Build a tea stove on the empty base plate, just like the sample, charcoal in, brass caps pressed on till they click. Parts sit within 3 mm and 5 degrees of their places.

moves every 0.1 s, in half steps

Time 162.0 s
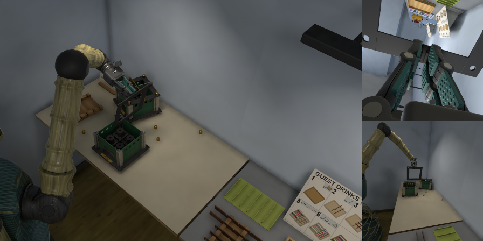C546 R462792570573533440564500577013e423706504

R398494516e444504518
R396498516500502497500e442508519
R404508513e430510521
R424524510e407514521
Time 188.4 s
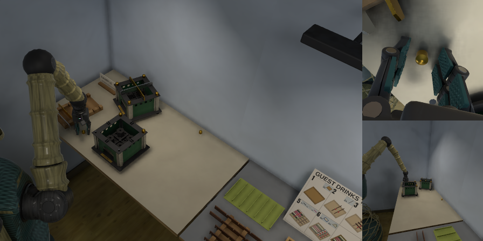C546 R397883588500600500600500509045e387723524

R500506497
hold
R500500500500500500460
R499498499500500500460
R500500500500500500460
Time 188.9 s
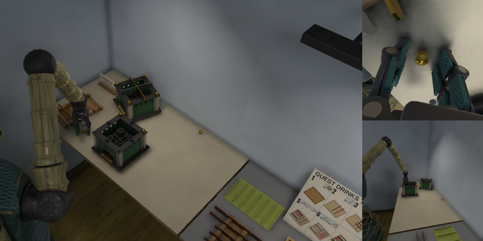C546 R397884587500600500600500509045e387724525

R500500500
hold
hold
R499500499500500500462
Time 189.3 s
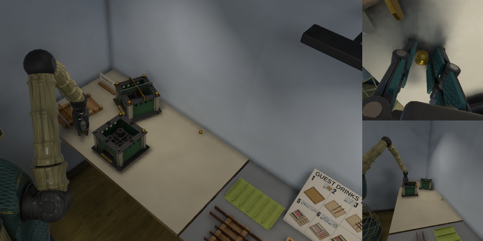C546 R397884587500600500600500509027e387724525

R500500500
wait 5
R499500499
hold
hold
hold
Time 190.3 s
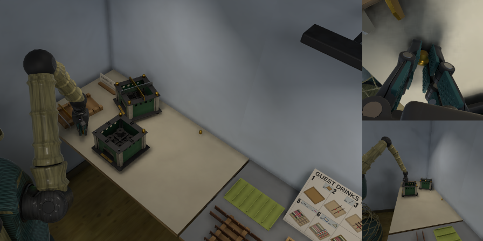C546 R397884587500600500600500509014e387724525

R500474500
R500444500e487468465
R503418494500502500500
R508406486500506500500
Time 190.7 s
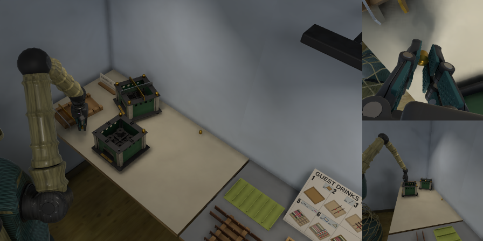C546 R397874587500600500600500508014e386718518

R519408477500512500500
R528414466500518500500
R536422454497522500500
R543428447497526500500
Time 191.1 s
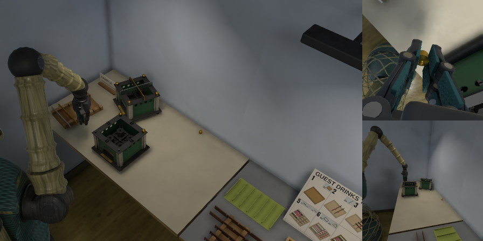C546 R405852578500600500600500493014e385706502

R549436441499530499500e488462432
R553442437499532499500e485468435
R553450434499532499500e488472441
R553464434497532500500e491478449
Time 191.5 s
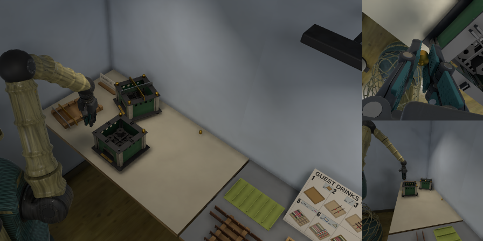C546 R415841566501600501596500472014e384698487

R544496448497528500500
R532522464499520499500
R515522481499510499500
R504508493
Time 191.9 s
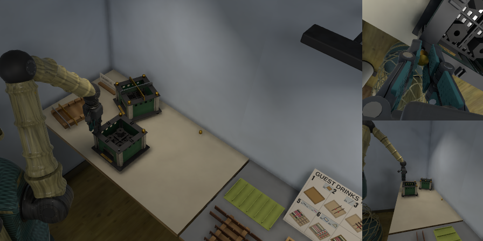C546 R422843558501600500590499457014e385697485

hold
hold
R500504503
R499510504
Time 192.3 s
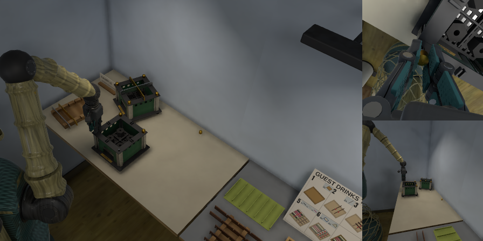C546 R422843558501600500590499457014e385697485

R497512503
R499510501
R500510500
R500512500
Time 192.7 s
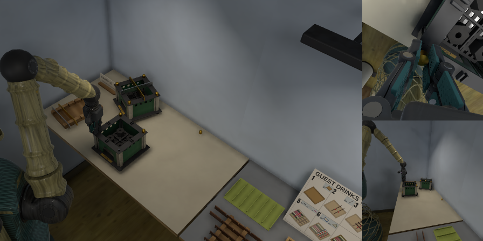C546 R422846558501600500590499457014e385698488

R500514500
R499514499501500499500
R499514499
R500516500
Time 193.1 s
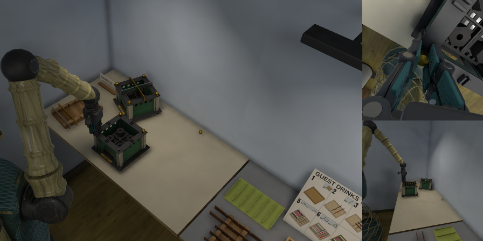C546 R422848558501600501590499457014e386698489

R500518500
R500520500
hold
R501518499
R501506499
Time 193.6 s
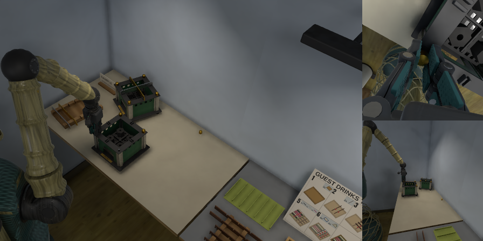C546 R422848558501600501590499457014e386698489

R500494500
R500492500
hold
hold
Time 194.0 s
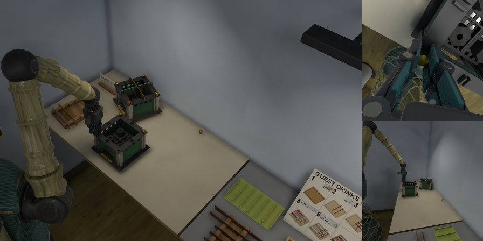C546 R422848558501600500590499457014e386698489

hold
R500500500
R500504500500500500518
hold
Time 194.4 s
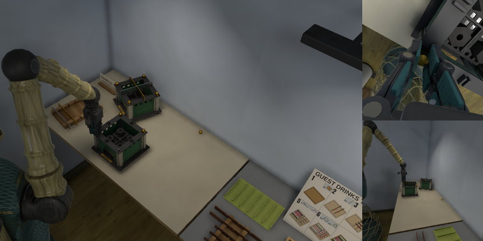C546 R422848558501600500590499457016e386698489

hold
hold
R499496499
R499476499
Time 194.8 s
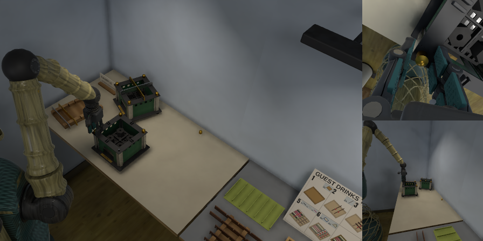C546 R422848558501600500590499457032e386698489

R504454501500500500513
R534448508501502499500
R567454517504504499500e522492491
R589472526504504499500e540498511
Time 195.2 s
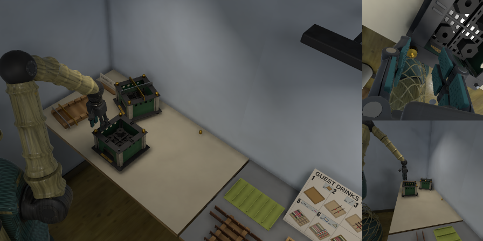C546 R427838559502600501590499456045e388696484

R598488528504506499500e551504525
R598496528506506497500e557508530
R599500527504506496500e558510529
R601504525504506496500e560514530
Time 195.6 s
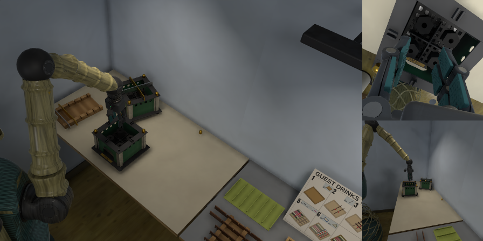C546 R451835566503600505588500452045e401697490

R602506527504506496500e560516530
R601506528506506494500e560516530
R599506527507506496500e560518530
R599508527507506496500e560520530
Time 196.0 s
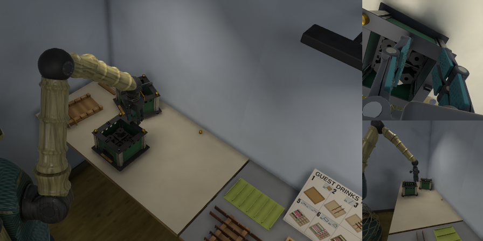C546 R474836573505599509586500449045e415701496

R601510528504506496500
R601510528504506496500
R598510528506506494500
R599512527506506494500
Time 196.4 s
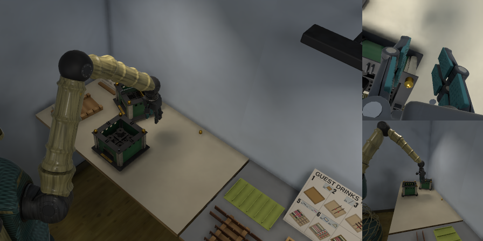C546 R496838579508599511583500445045e429706503

R598514528506504494500
R599516527506504497500
R599518527506506497500
R597522527506506494500
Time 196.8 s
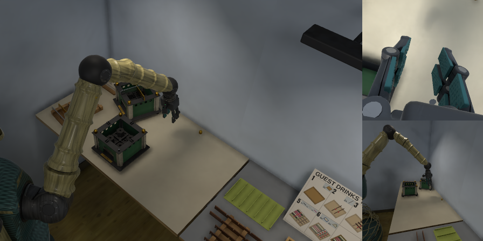C546 R515841585510599514582500442045e444714508

R595524528506506494500
R595528528506506494500
R595536525506506494500e558556529
R591544524506506494500e557562527
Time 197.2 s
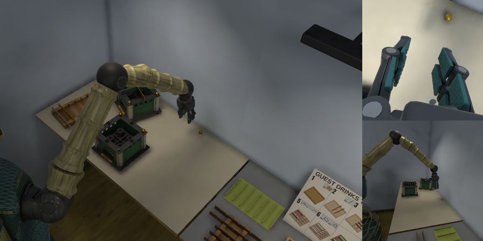C546 R539848592514598517579499438045e458726514

R584552523506504497500e560566525
R570566520506504497500e557568525
R557574516504504496500e550564523
R534566511
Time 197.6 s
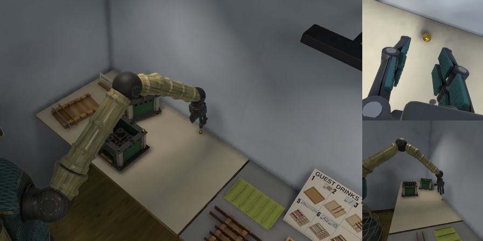C546 R556862596516597519577500436045e470741520

R513550504
R500526500
hold
hold
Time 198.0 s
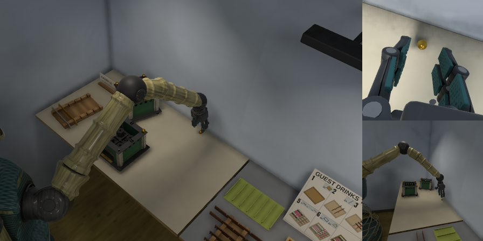C546 R558869597517597519577500436045e473745521

hold
R501522504501500499486
R504544510
R506550511
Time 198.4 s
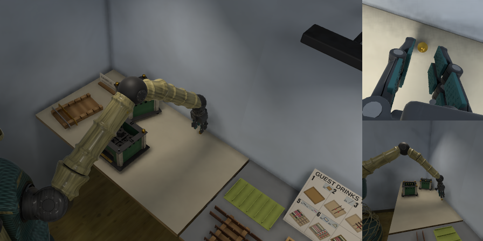C546 R558874598517596520577499436031e474748523

R506544508
R504532504
R501520504
R500510503
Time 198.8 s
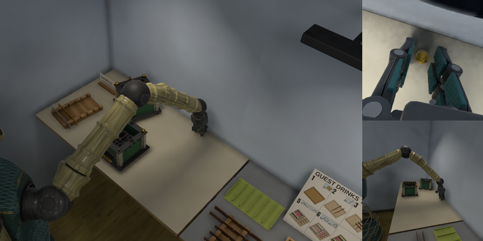C546 R559881599517596520577500436031e477754525

hold
hold
R499496499500502500469
hold
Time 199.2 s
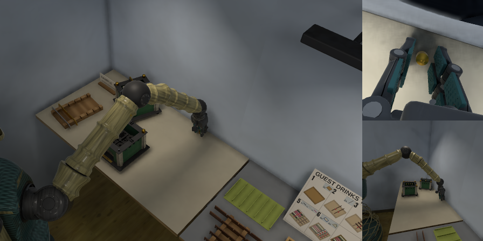C546 R559882600517596520577500436031e477755525

hold
hold
hold
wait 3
R497496500
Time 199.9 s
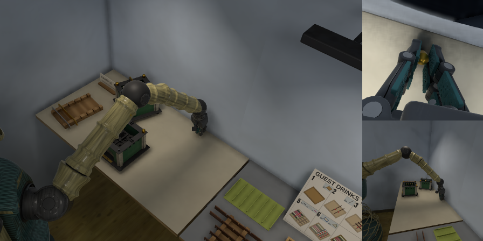C546 R559882600517596520576500435015e477755525

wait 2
R499498499
hold
R499494499
R499468499
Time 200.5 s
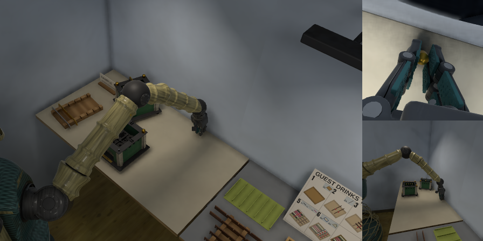C546 R559882600517596520576500435015e477754525

R493442496500496500500
R466436481500484500500
R440444464500472500500
R429450456500466500500
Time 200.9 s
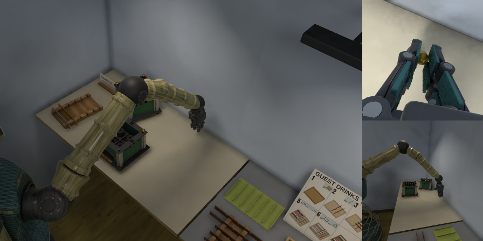C546 R553870595515596522583500444015e475742517

R427458454499464501500
R427464454497464500500
R427466454497464500500
R427464454499464501500
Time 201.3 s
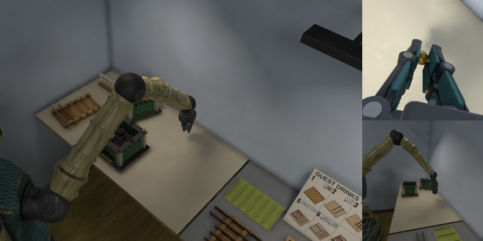C546 R537861585510596525595498469014e473726502

R427464454497464503500
R427466454497464503500e491454441
R427468454499464501500e489456439
R427466454499464501500e493460435
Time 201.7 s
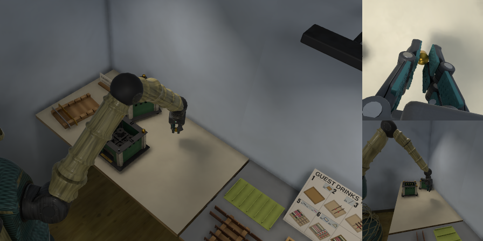C546 R522854575502597526600499495014e472716488

R427466454497464500500e493464435
R429466456497464500500e493466435
R427468454499464501500e493468435
R427468454499464501500e492472436
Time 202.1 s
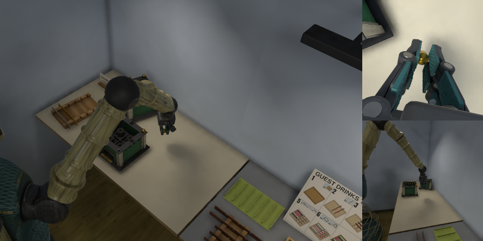C546 R507847564496597525598499522014e470708473

R427468454499464501500
R427468454497464500500e478472448
R429470453497464500500e443462475
R427472454499464501500e414458500
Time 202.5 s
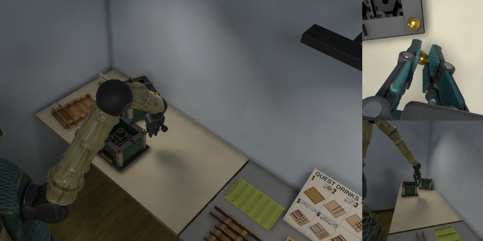C546 R491840554490597522588499547014e463701462

R427474454499464501500e401458507
R430476454497464500500e400464509
R431478453497464500500e401468507
R430482454499464501500e402474506
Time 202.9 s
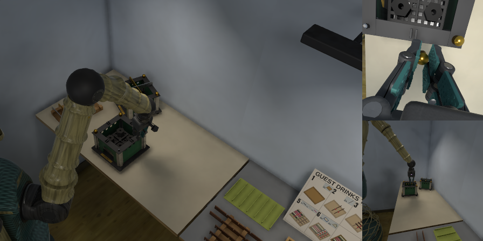C546 R476835543485597517572499569014e441692463

R427488454499464501500e407480507
R429498453500464500500e415484507
R431508456500466500500e429490510
R446530464497472500500e452500526
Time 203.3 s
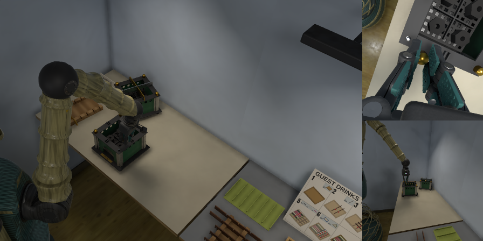C546 R461835533481597513551499586014e423688464

R463546475497480500500e472510543
R483534489499490501500e489508531
Re497502511
hold
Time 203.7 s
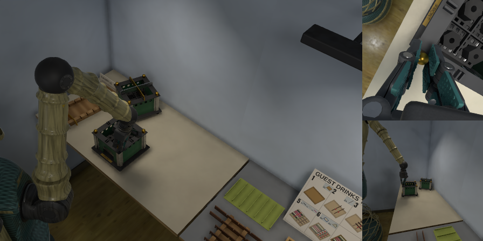C546 R456841530480597510543500590014e419690470

hold
hold
hold
R500500500
